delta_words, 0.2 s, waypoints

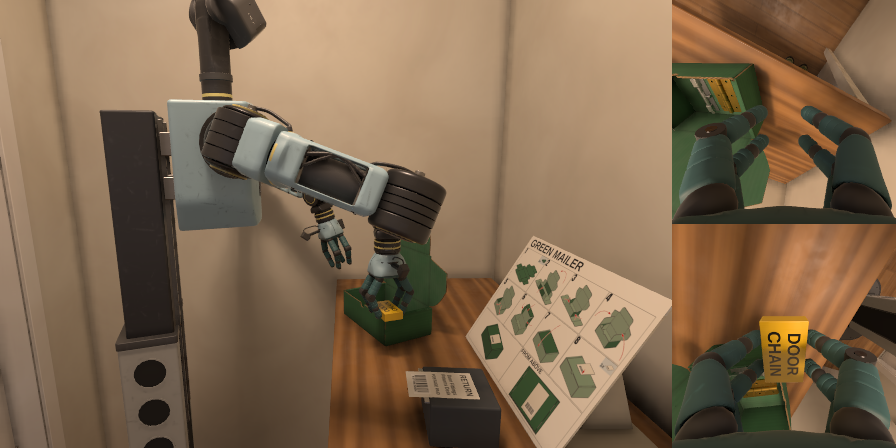R 112 365 872, 0 100 -1, -95 0 -32, 40, tips 19 -28 130, 19 28 131, -19 28 131, -19 -28 131. L 8 344 1192, 30 95 -5, -38 17 91, 34, tips 19 25 131, 19 -25 131, -19 -25 131, -19 25 131. Base. Camera 1260, 0 19 98, 100 1 0

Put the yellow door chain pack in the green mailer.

R right 7 up 1 away 79 ccw 4 close 15t500507498i500488497m500488497r500512498 L right 0 tipaway 0 open 1t500500500i500500500m500500500r500500500 B500500500
